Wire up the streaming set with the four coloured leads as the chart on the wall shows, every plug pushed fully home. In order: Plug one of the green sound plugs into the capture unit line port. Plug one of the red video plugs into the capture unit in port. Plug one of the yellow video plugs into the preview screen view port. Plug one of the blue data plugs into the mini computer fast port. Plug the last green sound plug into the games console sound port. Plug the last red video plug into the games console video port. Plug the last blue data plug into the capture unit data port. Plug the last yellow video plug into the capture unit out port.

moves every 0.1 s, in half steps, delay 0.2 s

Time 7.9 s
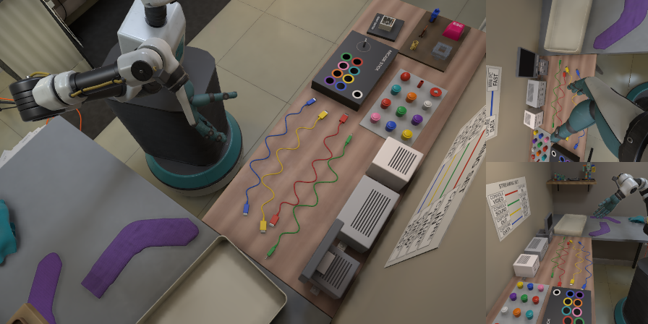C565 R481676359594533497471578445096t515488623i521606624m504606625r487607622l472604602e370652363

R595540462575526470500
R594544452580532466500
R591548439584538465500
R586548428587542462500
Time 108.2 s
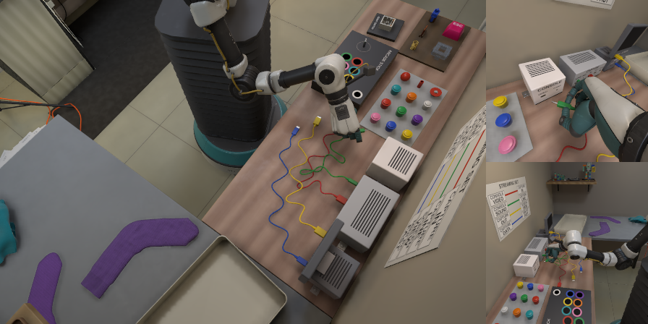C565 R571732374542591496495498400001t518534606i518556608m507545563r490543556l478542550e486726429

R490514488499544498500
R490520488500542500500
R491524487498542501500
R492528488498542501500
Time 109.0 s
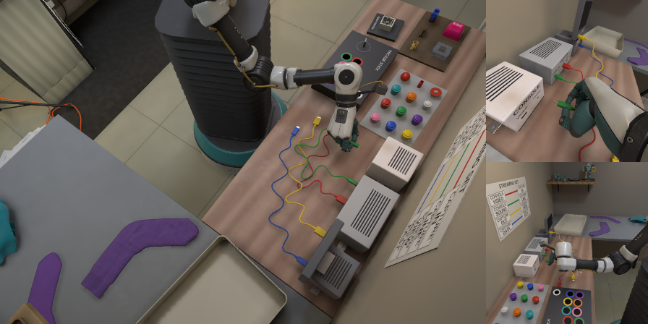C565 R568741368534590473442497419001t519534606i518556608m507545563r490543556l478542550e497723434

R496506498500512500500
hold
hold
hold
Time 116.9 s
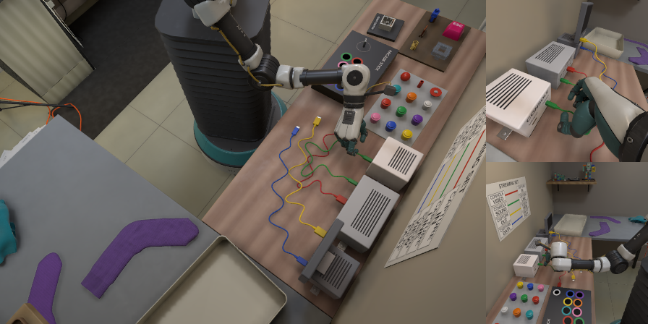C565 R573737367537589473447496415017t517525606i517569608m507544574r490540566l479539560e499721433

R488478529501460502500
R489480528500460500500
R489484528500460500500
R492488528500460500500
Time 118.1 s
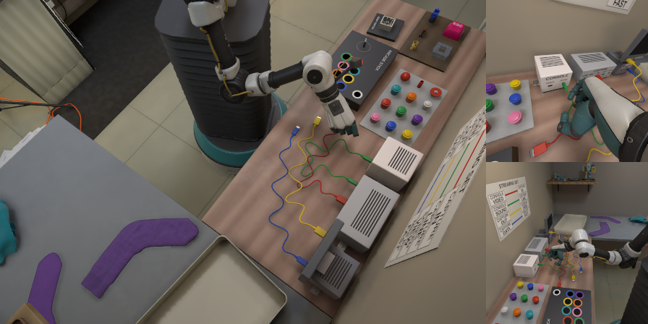C565 R568731384542590510528498404017t517525606i517569608m507544574r490540566l479539560e473728425

R492518528501460502500
R494524529500460500500
R495530528500460500500
R495534528501460502500
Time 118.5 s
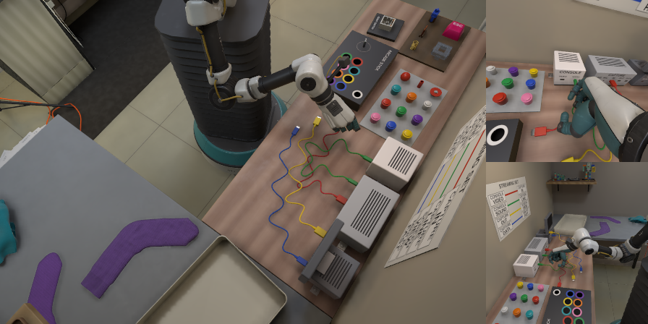C565 R566734389536591522554499416017t517525606i517569608m507544574r490540566l479539560e464726418

R492538525501464502500
R494536524501468502500
R494532521502474499500
R497520515502480499500
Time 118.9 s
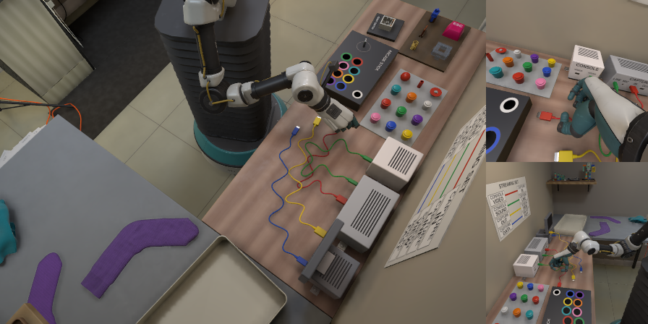C565 R565742395528591531574500432017t517525606i517569608m507544574r490540566l479539560e458724414

R497512508500488500500
hold
hold
hold
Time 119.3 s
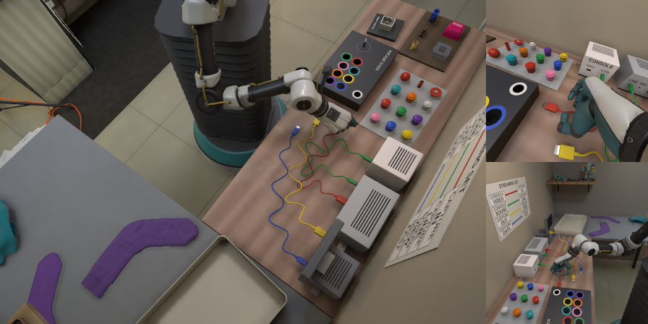C565 R564746397525591534581500442017t517525606i517569608m507544574r490540566l479539560e456724413

R508506512
R514516520
R522526529
R522528529
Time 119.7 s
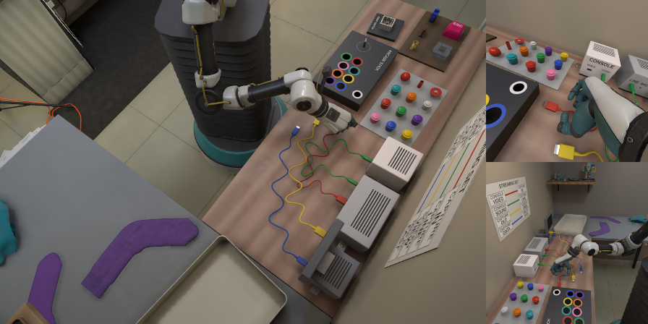C565 R565747398525591534581500442017t517525606i517569608m507544574r490540566l479539560e458725416

R518528524
R510526515
R504524507
R501520504
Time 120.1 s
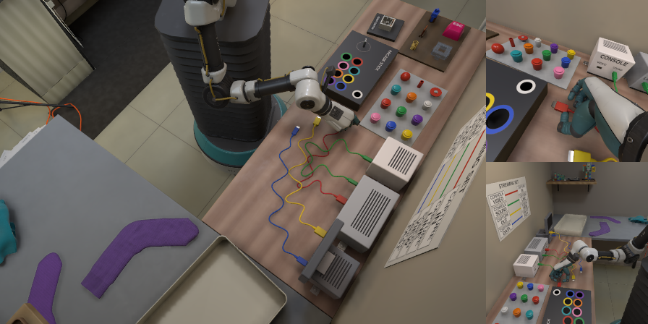C565 R569752402525591534581500442017t517525606i517569608m507544574r490540566l479539560e462729424

R498512501
hold
Ri500501500
Rt500505500i500495500
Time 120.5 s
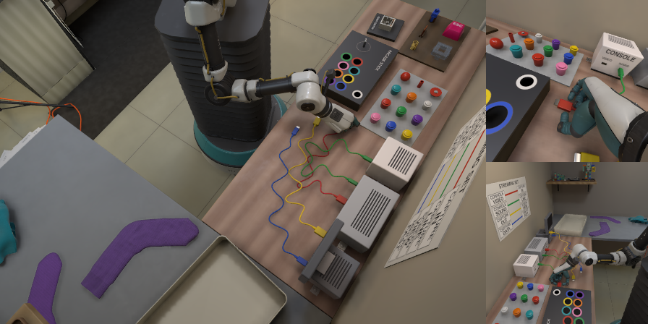C565 R569756403525591534581500442017t517525606i517569608m507544574r490540566l479539560e462729426

hold
Ri501495500
R500500503i501495500
Ri501495500
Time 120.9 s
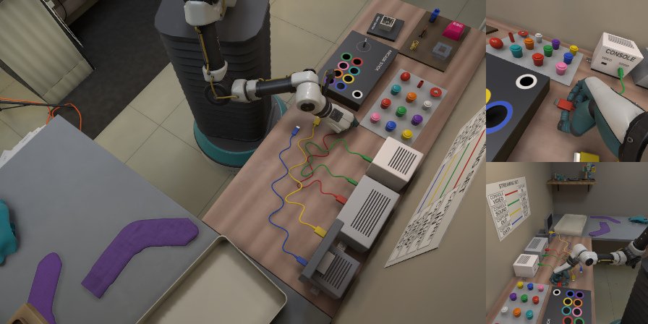C565 R569757403525591534581500442010t518529606i518564608m507544574r490540566l479539560e462729426

Rt500502500i500495500
Rt500500499i500499499
Rt500504498i500496497m500500498r500500497l500501498
Rt500507497i501493496m500500497l501500497
Rm500500497r500500497l501501497
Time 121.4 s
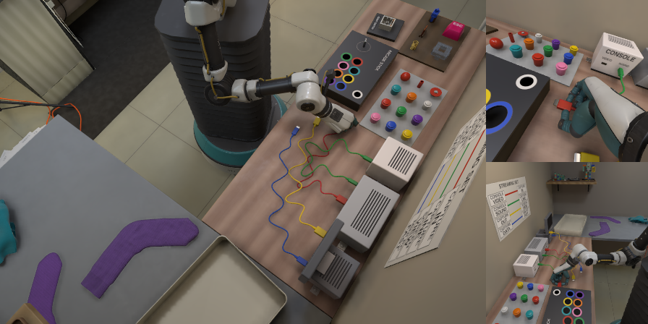C565 R569757403525591534581500442008t518529606i518561608m507544574r490540566l479539560e462730426

Rt501508497i502490496m500500497r500500497l501501497
Rm500500497r500500497
Rm500500497r500500497l500500498
Rt500508496m500500497r500500497l500500498
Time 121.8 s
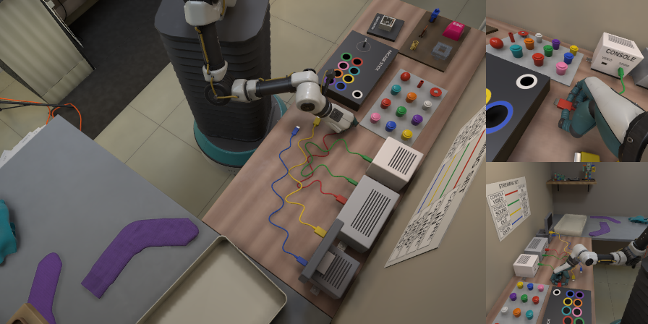C565 R569757403525591534581500442007t518531606i518562608m507544570r490540562l479540556e462730426

hold
Rm500500497r500501497l500501498
R500492503t500512494i502486493
R500478503t501515492i503484491m500501498
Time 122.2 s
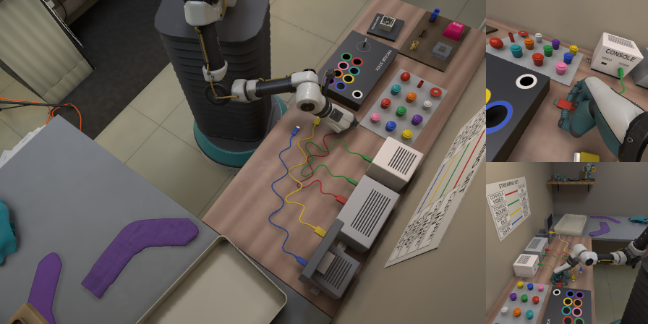C565 R569757403525591534581500442007t519531606i518562608m507544566r490541558l479540553e462730426

R502456499500504500500t500515493m500501498r499501499l500501499
R502436496500510500500t500510495i503488494
R501428492500518500500t500507497i502490496r500501499l500501499
R502428487500528500500r500501499
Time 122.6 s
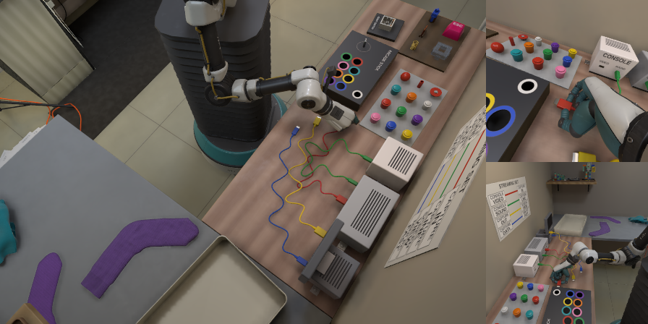C565 R569750403526591534579500439007t518531607i518561608m507545563r490542557l478542551e463729425

R503434482500536500500
R504440480499540498500t500508496i502490495
R504448480497542500500t500510495i502488493
R506458482498540501500t500508496i501490494
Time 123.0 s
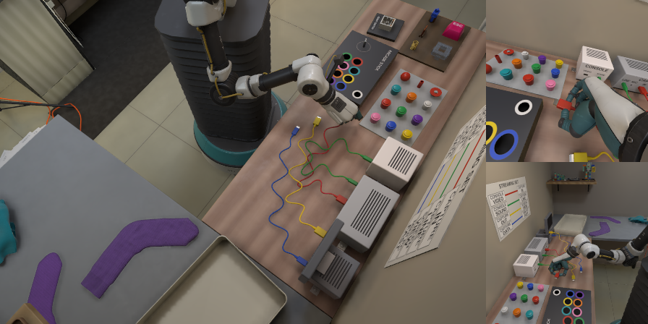C565 R570737399533590527564500423007t518531607i519561609m507545563r490543556l478542551e469729426

R506470482498540501500
R506480482500540500500t500510495i502488493
R506488482500542500500t500508496i502489495
R506492482498542501500t500507496i502490495
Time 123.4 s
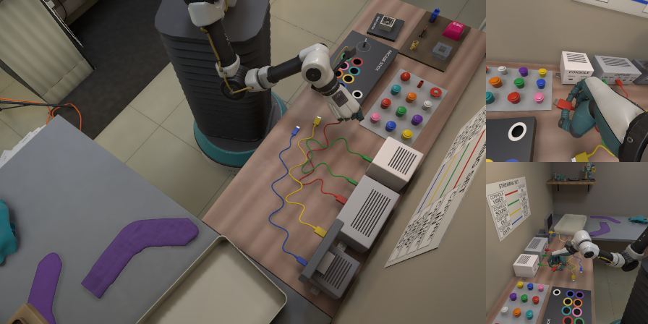C565 R572732394539591517541499409007t518531607i518561609m507545563r490543556l478542551e478730433

R506496482497540500500
R506498482497540500500t500508496i502489494
R506498479499540498500t500507496i502490494
R506498479500540500500
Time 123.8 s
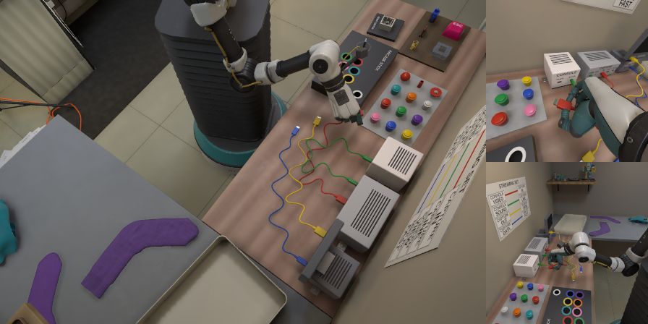C565 R573731390542591505515499401007t518531607i518561609m507545563r490543556l478542551e485729439

R504502480498542501500
R506506482498542501500
R507512484497542500500
R507516481499540498500
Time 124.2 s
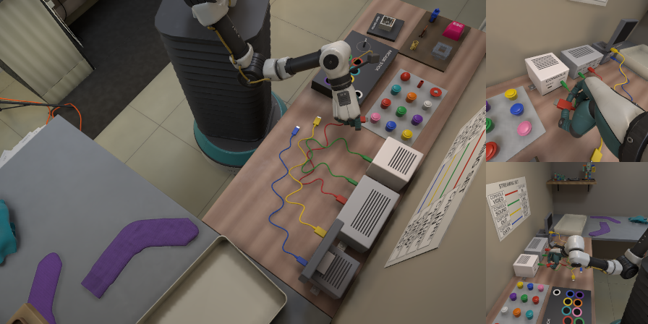C565 R574732386541591495490498400007t518531607i518561609m507545563r490543556l478542551e491727441

R506522482499540498500
R507526481500540500500
R506530482500538500500
R507528484500534500500
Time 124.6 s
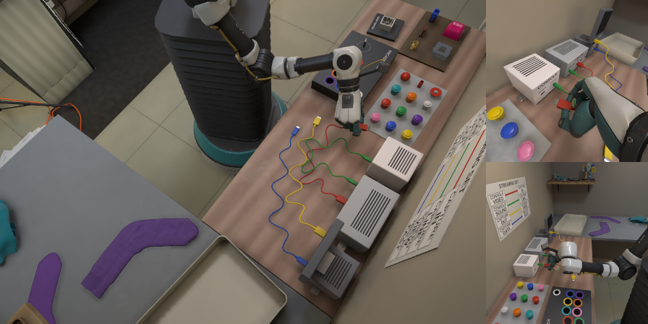C565 R576737381538591482461498408007t518531607i518561609m507545563r490543556l478542551e499724442

R502524487498528501500
R502516493498520501500
R500508497500512500500
R500502500
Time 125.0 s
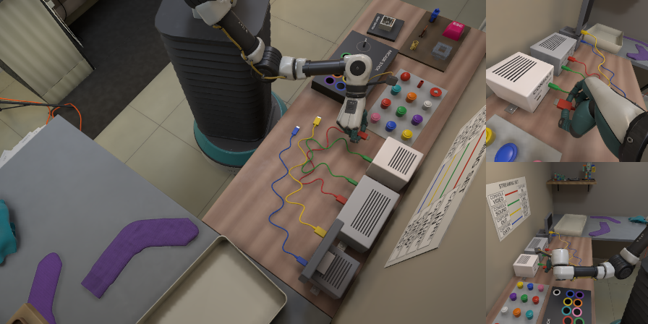C565 R577742377534591474444497417007t518531607i518561609m507545563r490543556l478542551e503721441

hold
hold
R507502496
R515510490498500501500
R523516483
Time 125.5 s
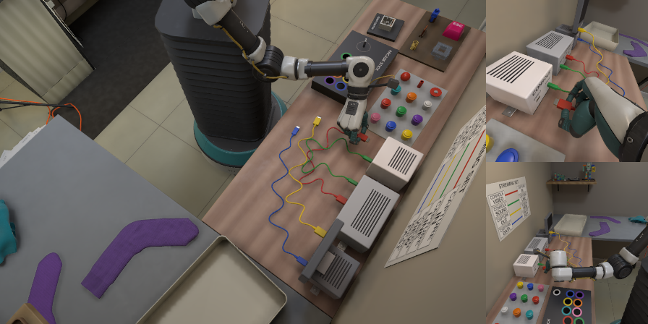C565 R577743377533591474442498419007t518531607i518561609m507545563r490543556l478542551e505720441

R526518481497500500500
R524512482497500500500
R518508487
R510500494
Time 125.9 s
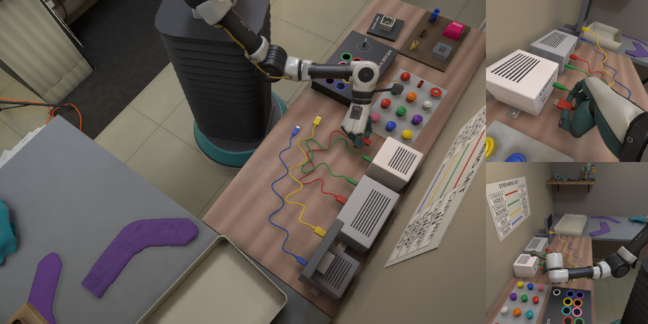C565 R582747373532591472441496419007t518531607i518561609m507545563r490543556l478542551e509717439

hold
hold
hold
hold
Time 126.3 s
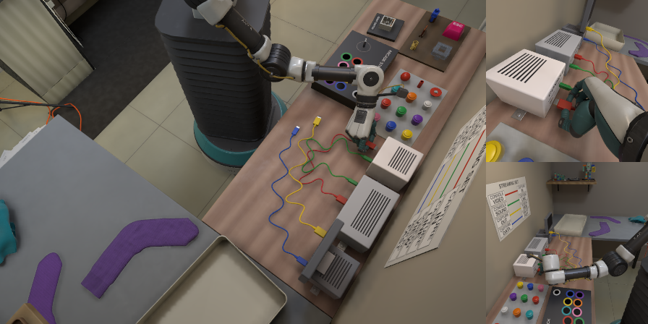C565 R584748372532590472441496419007t518531607i518561609m507545563r490543556l478542551e510716438

R503496500
R507496496
R510496494
R509498495500502500500
R507498496
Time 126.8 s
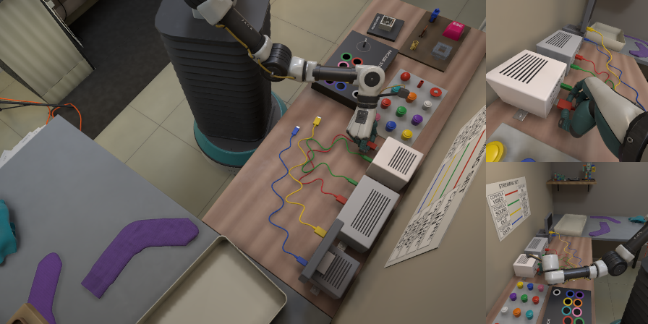C565 R585748371532590472441496419007t518531607i518561609m507545563r490543556l478542551e511715438

R506496498499502498500
R504494499499502498500t500509496i502488494
Rt501510495i503486492
R503496500t501512494i503485491
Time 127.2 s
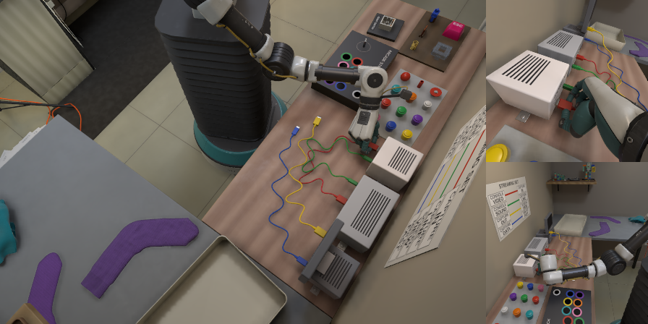C565 R586748370532590471440496420007t517531606i518562609m507545563r490543556l478542551e512713437

Rt501514493i503483490
Rt502515492i503482489
Rt503516492
hold
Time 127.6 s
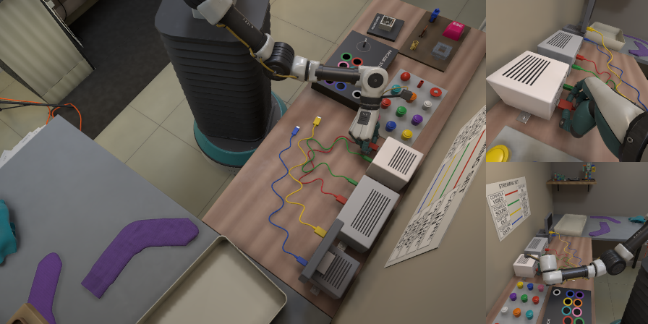C565 R586748370532590471440496420007t516531606i519562609m507545563r490543556l478542551e513713437

hold
hold
R503496500
R504496499
R506496498499502498500
